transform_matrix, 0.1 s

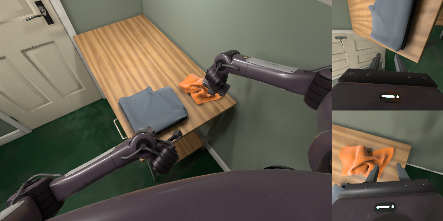R 569 -391 936, 31 -36 -88, -78 -63 -1, 51. L 404 0 972, 72 23 -66, -63 -20 -75, 40. Base. Head -14 57. Camera 123 -20 1575, 52 -13 -84, -25 -97 0
right matrix: 0.552 -0.775 0.307 0.569 -0.686 -0.632 -0.361 -0.391 0.474 -0.011 -0.880 0.936; gripper: 0.051
left matrix: 0.304 -0.627 0.717 0.404 -0.953 -0.200 0.230 0.000 -0.001 -0.753 -0.658 0.972; gripper: 0.040
base: 0.000 0.000 0.000
head: -0.251 0.999

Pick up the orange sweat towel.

right matrix: 0.523 -0.801 0.290 0.573 -0.709 -0.598 -0.373 -0.399 0.473 -0.011 -0.881 0.925
head: -0.252 0.998
